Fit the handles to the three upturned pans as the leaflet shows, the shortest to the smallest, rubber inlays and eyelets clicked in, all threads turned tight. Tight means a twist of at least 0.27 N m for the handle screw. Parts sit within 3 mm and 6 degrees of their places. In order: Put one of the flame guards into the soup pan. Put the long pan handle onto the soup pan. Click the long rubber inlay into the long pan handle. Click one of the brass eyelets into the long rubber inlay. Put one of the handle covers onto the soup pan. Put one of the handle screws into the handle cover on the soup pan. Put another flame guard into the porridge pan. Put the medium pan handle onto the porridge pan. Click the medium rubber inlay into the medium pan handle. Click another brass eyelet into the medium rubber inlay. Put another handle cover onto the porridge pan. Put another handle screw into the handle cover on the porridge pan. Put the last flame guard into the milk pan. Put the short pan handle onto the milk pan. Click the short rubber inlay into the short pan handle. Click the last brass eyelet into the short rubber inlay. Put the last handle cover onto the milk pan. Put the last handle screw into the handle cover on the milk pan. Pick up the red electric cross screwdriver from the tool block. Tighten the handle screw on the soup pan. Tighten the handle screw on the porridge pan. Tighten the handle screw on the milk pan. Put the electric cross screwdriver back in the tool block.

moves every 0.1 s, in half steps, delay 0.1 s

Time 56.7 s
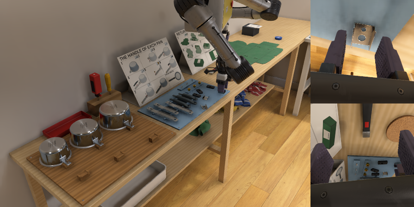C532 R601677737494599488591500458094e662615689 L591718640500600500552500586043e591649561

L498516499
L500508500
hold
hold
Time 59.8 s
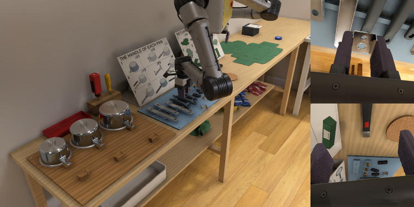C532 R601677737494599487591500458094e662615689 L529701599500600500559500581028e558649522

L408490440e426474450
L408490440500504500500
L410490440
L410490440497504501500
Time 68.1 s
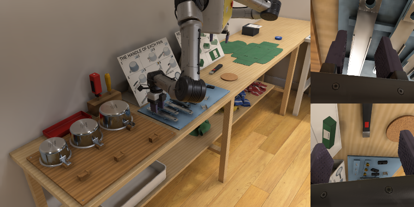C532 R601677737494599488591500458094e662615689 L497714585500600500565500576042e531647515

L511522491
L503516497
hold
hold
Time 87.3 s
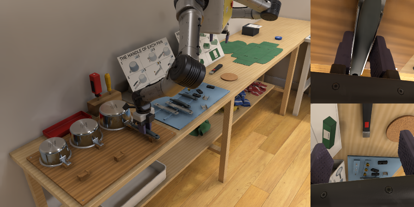C532 R601677737494599488591500458094e662615689 L481712538500600500566500575027e526616492

L500482500
L500484500
hold
hold
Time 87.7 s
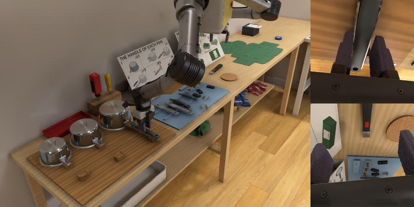C532 R601677737494599488591500458094e662615689 L481709538500600500566500575026e525613490

L500500500
L500500500500500500482
hold
hold
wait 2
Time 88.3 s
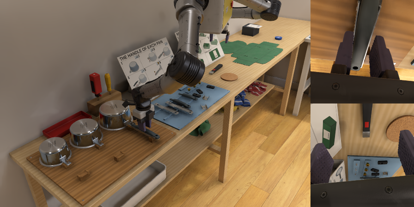C532 R601677737494599488591500458094e662615689 L481709538500600500566500575024e525613490

hold
hold
hold
L500502500
L500508500
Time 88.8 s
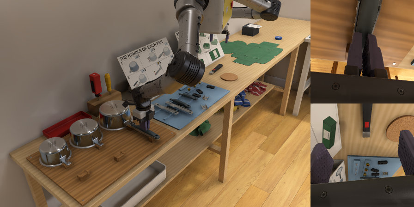C532 R601677737494599488591500458094e662615689 L481709538500600500566500575006e525613490

L500512500
L501512503
L501514503
L503518503
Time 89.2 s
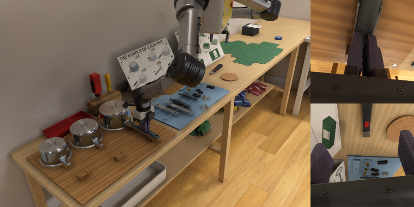C532 R601677737494599487591500458094e662615689 L481710538500600500566500575006e525614491

L503520503
L503520503
hold
hold
L501508503
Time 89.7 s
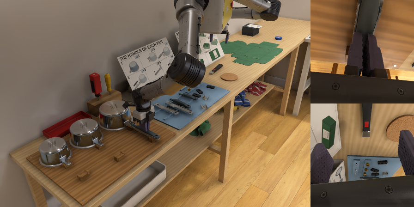C532 R601678737494599487591500458094e662615689 L481710538500600500566500575006e525615491

L500498500
L500496500e482486497
Le470478495
L498496499500500500526e463476497
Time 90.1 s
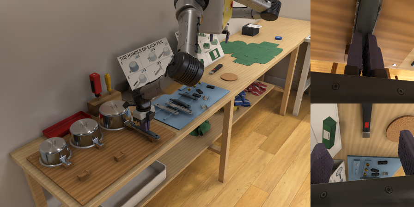C532 R601677737494599488591500458094e662615689 L481710539500600500566500575006e524613491

L499488502e472474496
L503478505e481474494
L519474527
L537476556e524522505
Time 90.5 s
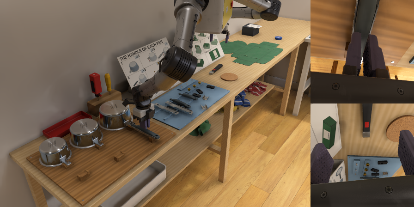C532 R601677737494599488591500458094e662615689 L481707539500600500566500575013e518608489

L554484582e545554516
L561492592e551572526
L562496597
L560496596
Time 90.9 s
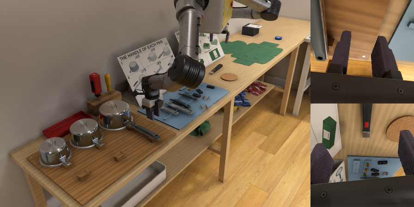C532 R601677737494599488591500458094e662615689 L492703556500600500566500575032e525617492

L562498597
L562500597
L562500597
L562500597
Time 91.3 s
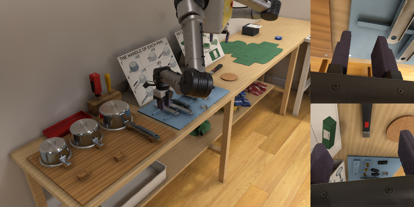C532 R601677737494599488591500458094e662615689 L505703577500600500566500575032e535634502

L564500597
L564500597
L562500597
L562498597
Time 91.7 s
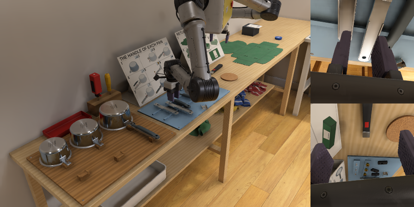C532 R601677737494599488591500458094e662615689 L519703597500600500566500575032e545649518

L562498597
L562498597
L562500597
L563500595
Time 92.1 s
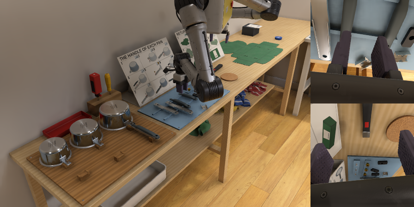C532 R601677737494599488591500458094e662615689 L532702618500600500566500575032e554659537

L563500595
L562498597
L562498597
L564500597e527506588
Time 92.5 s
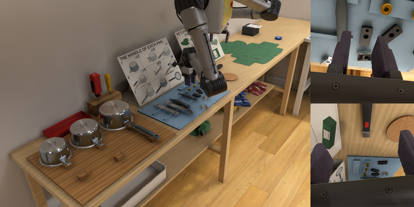C532 R601677737494599488591500458094e662615689 L547702641500600500566500575032e564664562

L563504595
L561506594
L554514584
L544526568e502496559
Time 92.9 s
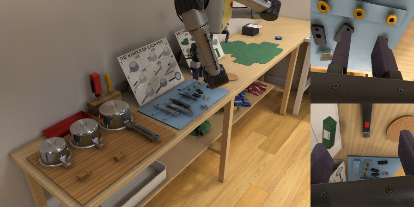C532 R601677737494599488591500458094e662615689 L559704661500600500566500575032e569663580

L527532540e489502534
L510530514e488504511
L503522499
hold
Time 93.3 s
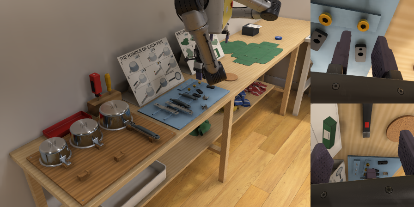C532 R601677737494599488591500458094e662615689 L563709666500600500566500575032e568663585

hold
hold
L500512500
L499524502
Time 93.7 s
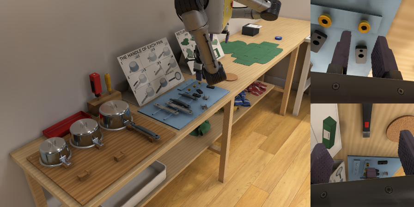C532 R601677737494599488591500458094e662615689 L563710666500600500566500575032e567663584

L499528502
L499528502
L500522500
L500514500
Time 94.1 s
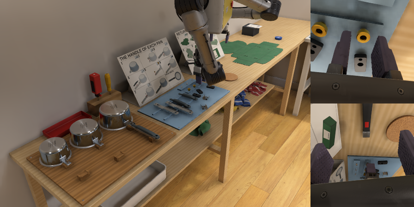C532 R601677737494599488591500458094e662615689 L563717666500600500566500575032e566664585

hold
hold
L500500500500500500468
hold
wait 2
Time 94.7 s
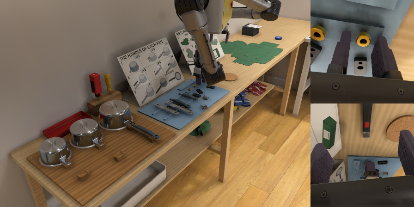C532 R601677737494599488591500458094e662615689 L563717666500600500566500575032e566664585

hold
hold
hold
hold
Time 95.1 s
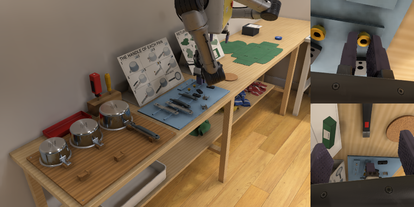C532 R601677737494599488591500458094e662615689 L563717666500600500566500575017e566664585

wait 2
L500484500
L499466497
L493454487
L486450471
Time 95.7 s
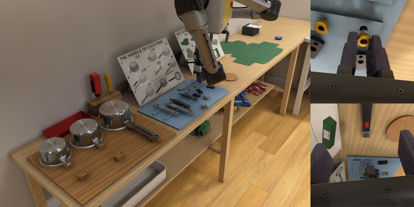C532 R601677737494599488591500458094e662615689 L563713666500600500566500575017e567663584

L472458441
L461470417e485506422
L453480402e477504407
L452486399e475500404
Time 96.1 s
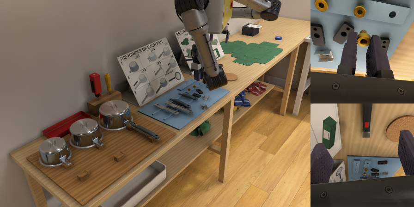C532 R601677737494599487591500458094e662615689 L556704652500600500566500575017e566664574

L452492399e476494402
L452494397e474488402
L452494397e472482401
L452494399e470476403
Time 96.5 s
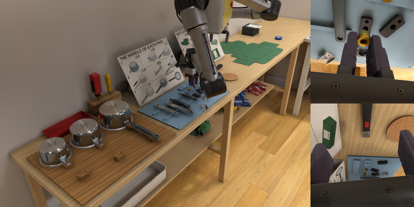C532 R601677737494599487591500458094e662615689 L546702631500600500566500575017e561663553

L451494401e466468401
L452494399e464460401
L454494400e462454400
L454494400e459446403
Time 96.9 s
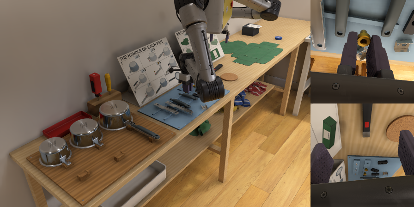C532 R601677737494599487591500458094e662615689 L536701609500600500566500575017e554656532

L452494399e454438404
L452494399e452428405
L452494399e448420411
L454492400e445410416
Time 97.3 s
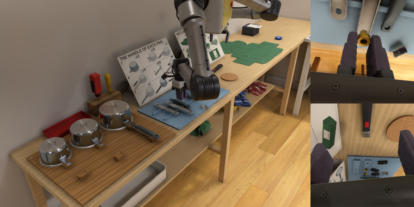C532 R601677737494599487591500458094e662615689 L525699585500600500566500575017e542639507

L452492399e439400420
L452494399e434392429
L452494399e429386440
L452494399e421380450
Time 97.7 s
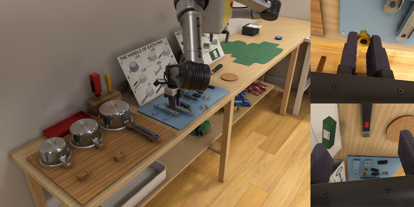C532 R601677737494599487591500458094e662615689 L516698567500600500566500575017e532622495

L452492399e412378466
L452494399e397376482
L453496402e381382505
L453500404e385394521
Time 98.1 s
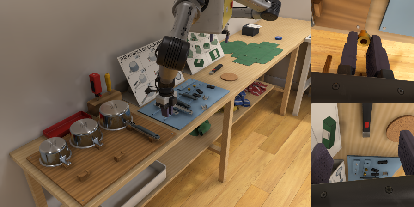C532 R601677737494599487591500458094e662615689 L505697543500600500566500575017e507591487

L455506409e415422524
L463514417e451452516
L477524445e496494501
L487532473
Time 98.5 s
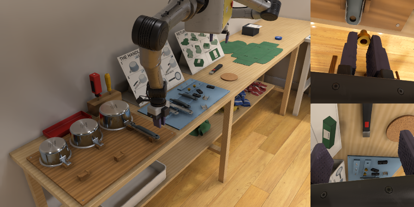C532 R601677737494599487591500458094e662615689 L497699527500600500566500575017e495580491

L498530493500498500500
L500522500
L500510500
hold
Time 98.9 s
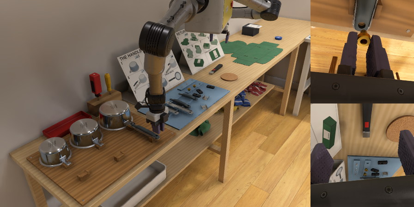C532 R601677737494599488591500458094e662615689 L497704525500600500565500576017e501585489

L500500500
hold
hold
L498504499
L496508499
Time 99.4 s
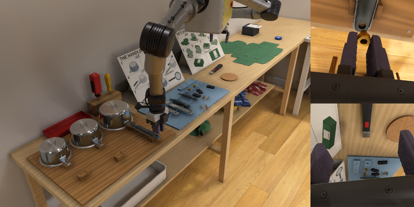C532 R601677737494599488591500458094e662615689 L496705525500600500565500576017e501585489

L496510499
L498512499
L500510500
L500508500
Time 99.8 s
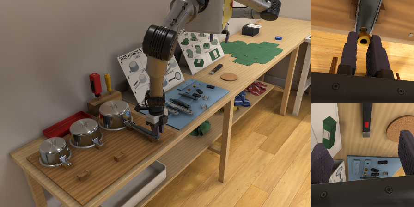C532 R601677737494599488591500458094e662615689 L496707525500600500565500576017e503587488

L498506499
L500504500
L502504501
L500504500
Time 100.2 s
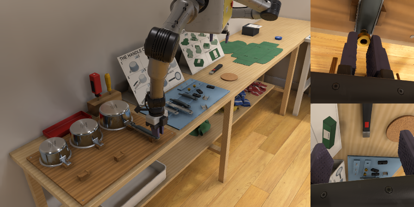C532 R601677737494599488591500458094e662615689 L496708525500600500565500576017e504589488

L500508500
L500510500
L500512500
L500510500
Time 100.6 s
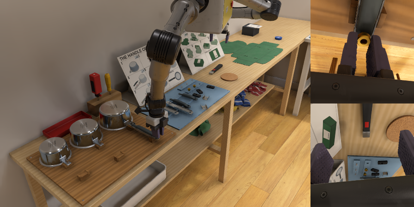C532 R601677737494599488591500458094e662615689 L496710525500600500565500576017e506591488

L500510500
L500508500
L500500500
hold
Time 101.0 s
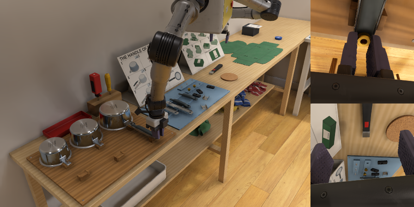C532 R601677737494599487591500458094e662615689 L496711525500600500565500576017e507593488

hold
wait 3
L500502500
L500506500
L502508501
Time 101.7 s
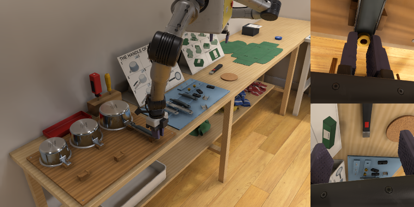C532 R601677737494599488591500458094e662615689 L496711525500600500565500576017e507593488

L502510501
L502512501
L502514501
hold
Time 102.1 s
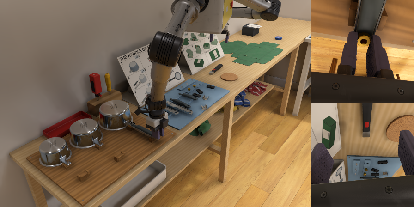C532 R601677737494599487591500458094e662615689 L496711525500600500565500576017e508593488

L501514503
hold
hold
hold
L502506501
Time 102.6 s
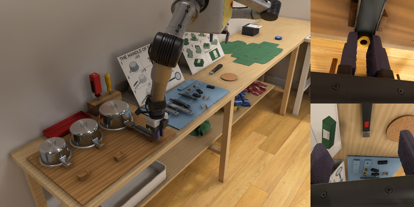C532 R601678737494599487591500458094e662615689 L496711525500600500566500576017e508594488

L502502501500500500510
L500500500500500500509
hold
hold
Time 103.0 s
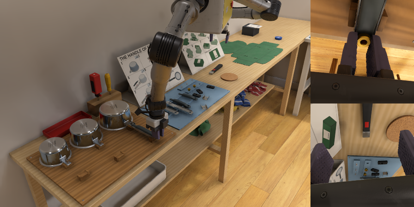C532 R601677737494599488591500458094e662615689 L496711525500600500566500575018e508593488

hold
hold
L502498501500500500511
L502486501
L503470505
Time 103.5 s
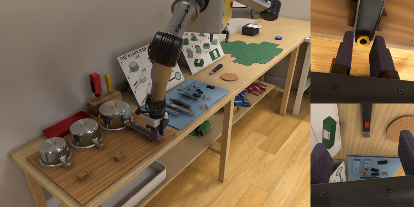C532 R601677737494599488591500458094e662615689 L496711525500600500565500576026e508593488

L512462523
L529462547500498500500
L546472573
L554484588500498500500
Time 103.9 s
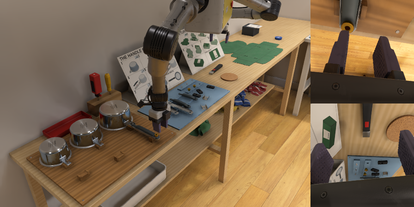C532 R601677737494599488591500458094e662615689 L500703532500600500565500576037e503588488

L559494594500496500500
L561498594
L558500596500498500500
L558502596500498500500
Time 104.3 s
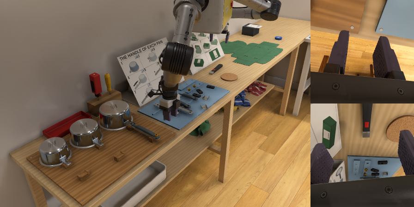C532 R601677737494599488591500458094e662615689 L514702554500600500563500577037e521607489

L558502596500496500500
L559502594
L559502594500496500500
L559500594
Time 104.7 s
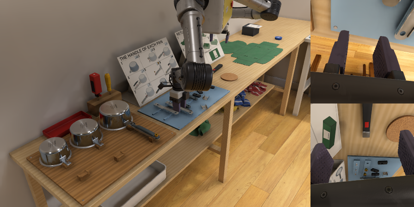C532 R601677737494599488591500458094e662615689 L525702571500600500562500579037e534623495

L559500594500498500500
L558502596500498500500
L558502596501496498500
L559500594
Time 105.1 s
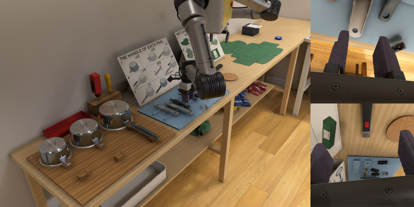C532 R601677737494599488591500458094e662615689 L539702594500600500560500580037e554644515

L559500592500496500500
L559502594e552542588
L558502596500498500500e545538590
L556500595502498501500e545530590
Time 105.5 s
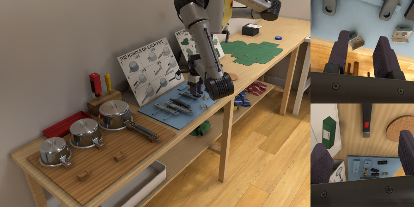C532 R601677737494599488591500458094e662615689 L550702611500600499558500581037e563652529

L559500592500496500500e548522588
L561500592500496500500e545516590
L559502594e541512590
L558502596501498498500e537508591
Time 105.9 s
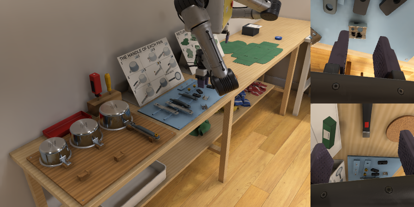C532 R601677737494599488591500458094e662615689 L564703634500600500556501583037e575657553

L559506594501496498500e533502590
L556512591e528498586
L546522575502498501500e518498570
L535528555
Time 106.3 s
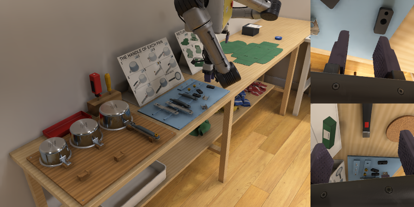C532 R601677737494599488591500458094e662615689 L575705653500600500555500584037e580658571

L519530527
L506526508
L498516499
hold
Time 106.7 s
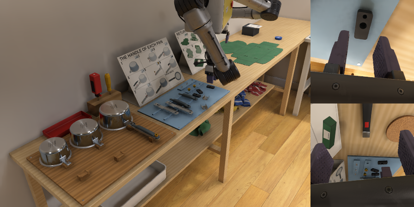C532 R601677737494599488591500458094e662615689 L578710656500600500554500584037e580658575

L500502500
hold
L500502500
L500514500500498500500
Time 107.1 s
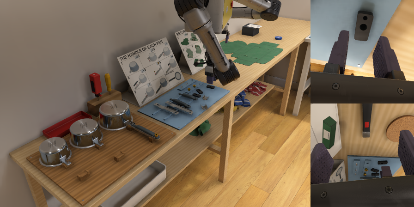C532 R601677737494599488591500458094e662615689 L578711656500600500554500584037e580658575

L499528502500496500500
L499536502
L499536502
L500528500
